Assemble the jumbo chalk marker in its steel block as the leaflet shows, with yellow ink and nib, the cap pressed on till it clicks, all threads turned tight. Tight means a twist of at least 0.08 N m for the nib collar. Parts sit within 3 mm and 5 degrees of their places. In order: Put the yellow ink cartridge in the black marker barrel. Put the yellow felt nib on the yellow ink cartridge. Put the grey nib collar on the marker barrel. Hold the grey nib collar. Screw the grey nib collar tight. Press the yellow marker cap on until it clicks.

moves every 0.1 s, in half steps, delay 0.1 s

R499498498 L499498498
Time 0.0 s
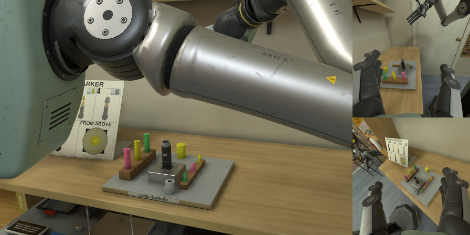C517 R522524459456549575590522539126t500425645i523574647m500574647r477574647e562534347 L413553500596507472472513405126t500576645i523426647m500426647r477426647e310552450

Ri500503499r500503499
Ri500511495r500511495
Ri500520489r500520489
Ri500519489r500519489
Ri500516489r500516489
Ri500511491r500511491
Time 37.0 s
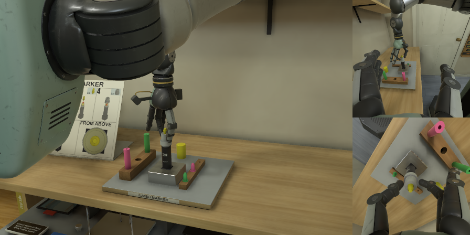C517 R492590499500600500449500586033t500474645i523586642m500524646r477584642e533487444 L412553500596507472472513405126t500576645i523426647m500426647r477426647e310552450

R501498497500398500500i500513490r500511491
R501500497498400501500i500509493r500508493e495498503
R501498497501400502500i500507494r500506495
R503498496501398502500r500503498e500502500
R503498496500398500500i500502498r500502499
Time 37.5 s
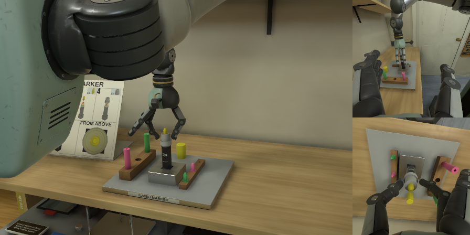C517 R492590499500600500400500508034t500473645i523601631m500525647r477601630e531483444 L412553500596507472472513405126t500576645i523426647m500426647r477426647e310552450

R503500496500400500500e496502505
R501498497500398500500e497504504
R501498497501398502500e499506503
R501498497501400502500e497506504
R501498497500400500500
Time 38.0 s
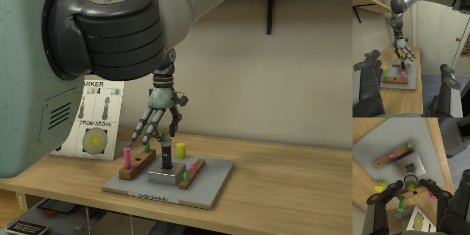C517 R492589498500600500437500422034t500473645i523602629m500525647r477603629e531483444 L412553500596507472472513405126t500576645i523426647m500426647r477426647e310553450

R503500496500400500500e496504505
R501498497501400502500
R501498497501400502500e501506502
R501498497500400500500
R503500496500400500500e497506504
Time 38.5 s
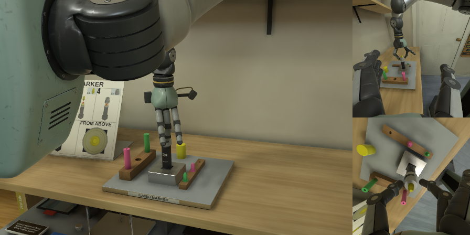C517 R492589498500600500527500404034t500473645i523602629m500525647r477603629e531483444 L412553500596507472472513405126t500576645i523426647m500426647r477426647e310552450

R502498499501398502500
R502498499501398502500e498500501
R501498497500398500500e497502504
R501498497500400500500e501506502
R501498497501400502500e497504504
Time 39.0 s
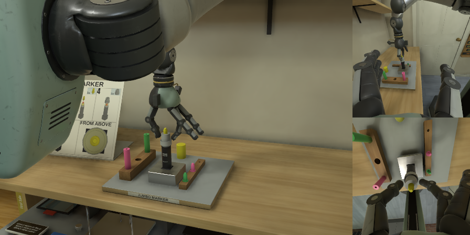C517 R492589499500600500594500467034t500473645i523602629m500525647r477603629e531483444 L412553500596507472472513405126t500576645i523426647m500426647r477426647e310552450

R503500496501400502500
R504498498500402500500
R501498497500418500500
R499498498500442500500
R501498497500470500500
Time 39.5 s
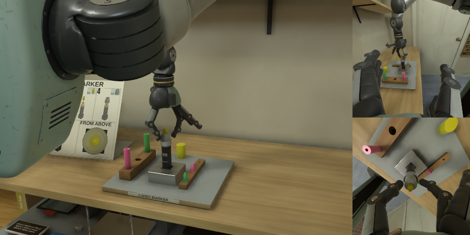C517 R493589499500600500585500553034t500473645i523602629m500525647r477603629e530480444 L412553500596507472472513405126t500576645i523426647m500426647r477426647e310552450

R502498499500490500500
hold
hold
R501498497501500502500t500501500m500498500
Rt500504500m500495500
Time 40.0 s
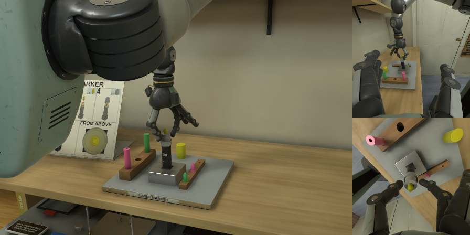C517 R493589499500600500577500564034t500473645i523602629m500525647r477603629e529479444 L412553500596507472472513405126t500576645i523426647m500426647r477426647e310552450

Rm500495500
Rt500504501m500495500
Rt500504501m500495500
Rt500504500m500495500
Rt500502499m500496499
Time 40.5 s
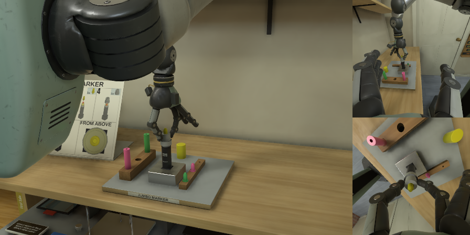C517 R493589499500600500576500565024t500478645i523602629m500519647r477603629e529479444 L412553500596507472472513405126t500576645i523426647m500426647r477426647e310552450

Rt500507497i500496503m500489495r500498502
Rt500511495i500494505m500482492r500494505
Rt500513495i500494505m500481492r500492506
R501498497500504500500i500494505r500493505
R500498496500528500500i500494505r500494505
R500498496500558500500i500493505r500493504
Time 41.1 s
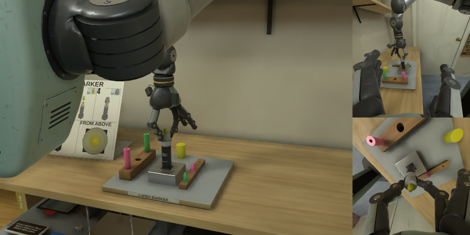C517 R493589499500600500577500564021t500479644i523596635m500518646r477595635e529480444 L412553500596507472472513405126t500576645i523426647m500426647r477426647e310552450

R503498496499584498500i500493504r500493504
R503498496499600498500i500494504r500496503
R500498496500606500500i500494504
R500500496502608499500i500494503
R500500496501608497500i500497501e507520501
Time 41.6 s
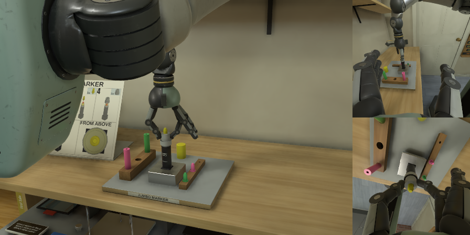C517 R493589499500600500600500490021t500479644i523587641m500518646r477587642e533485444 L412553500596507472472513405126t500576645i523426647m500426647r477426647e310552450

R500498496499606498500
R498498496500608500500i500497501
R498500496500608500500i500495502
R500500496500608500500e502518504
R501498497499608498500e496496502
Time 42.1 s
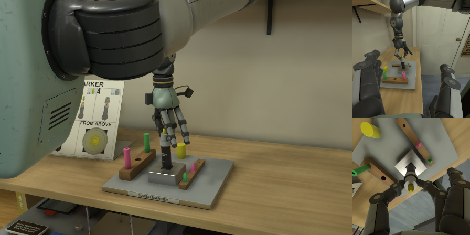C517 R492590498500600500543500410021t500479644i523580644m500518646r477589640e535492444 L412553500596507472472513405126t500576645i523426647m500426647r477426647e310553450

R499498498499608498500
R499498498499606498500e496504505
R501498497502608499500e496498502
R499498498502608499500e496504505
R501498497500610500500e492502506
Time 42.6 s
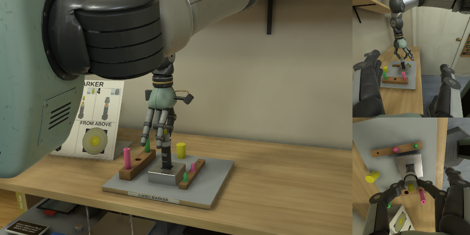C517 R492590498500600500447500416021t500479644i523578645m500518646r477589640e535492444 L412553500596507472472513405126t500576645i523426647m500426647r477426647e310553450

R502500499500610500500
R500498500500608500500e495496503
R499498498500608500500
R501498497499608498500e496506505
R504500498499608498500e496496502
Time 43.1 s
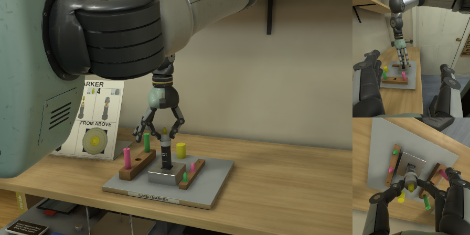C517 R492589499500600500400500502021t500479644i523578645m500518646r477589640e535492444 L412553500596507472472513405126t500576645i523426647m500426647r477426647e310553450

R502498499500608500500
R501498497500608500500e498498501
R503498496500608500500
R501498497501608497500e496496502
R503500496499608498500e496496502
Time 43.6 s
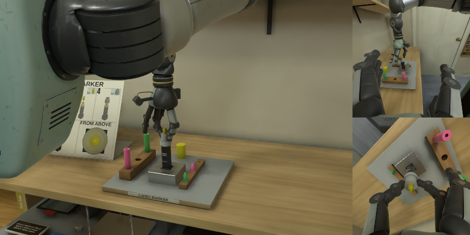C517 R492590499500600500449500586021t500479644i523578645m500518646r477589640e535492444 L412553500596507472472513405126t500576645i523426647m500426647r477426647e310553450

R501498497500604500500
R503498496500586500500
R503498496500562500500
R503498496500532500500
hold
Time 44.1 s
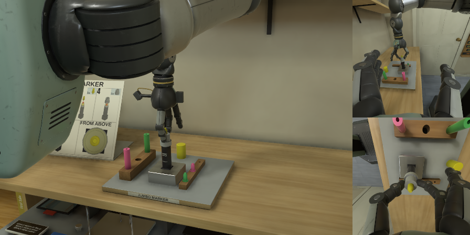C517 R493590499500600500531500595021t500479644i523578645m500518646r477589640e536495444 L412553500596507472472513405126t500576645i523426647m500426647r477426647e310553450

hold
R499498498500500500500t500509497m500486495
Rt500503499m500495499
R501498497t500499500m500501500
R501498497500496500500
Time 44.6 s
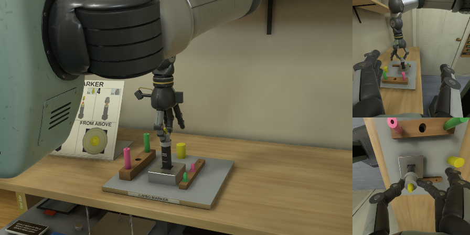C517 R492590499500600500536500593022t500479644i523578645m500518646r477589640e536495444 L412553500596507472472513405126t500576645i523426647m500426647r477426647e310553450

R501498497500472500500t500499500e491490505
R501498497500442500500t500499500m500500499
R499498498501416502500t500497500m500503500
R501498497501400502500t500496500m500504500e488480504
R500498496501394502500
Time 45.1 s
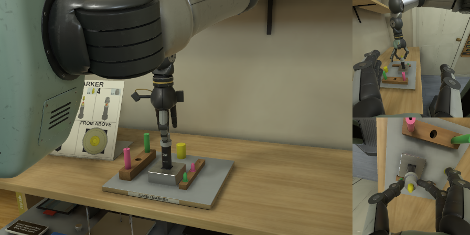C517 R492590499500600500497500600026t500476645i523578645m500520646r477589640e535492444 L412553500596507472472513405126t500576645i523426647m500426647r477426647e310552450

R500498496500394500500i500507497m500503500r500504497
R500500496500392500500t500499500i500515492r500509494e484478504
R501498497501390502500i500516490
R501498497501392502500i500513491r500505496
R500498496500394500500i500511492r500507494
